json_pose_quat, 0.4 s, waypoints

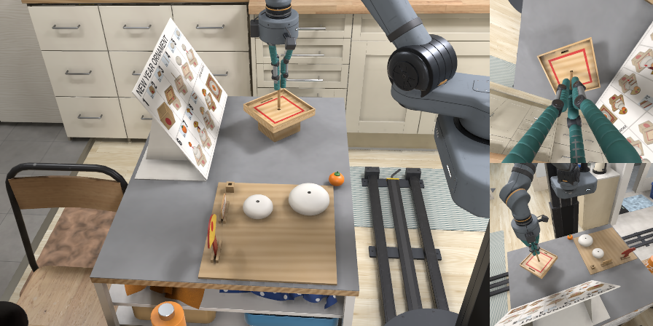R 513 -330 154, 0 0 -100, 42 91 0, 6. Camera 437 951 892, 11 -78 -62, -99 -10 -5
{"arm": {"position": [0.513, -0.330, 0.154], "rotation": [0.002, 0.218, 0.976, -0.002], "gripper": 0.006}}

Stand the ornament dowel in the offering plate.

{"arm": {"position": [0.513, -0.330, 0.146], "gripper": 0.000}}
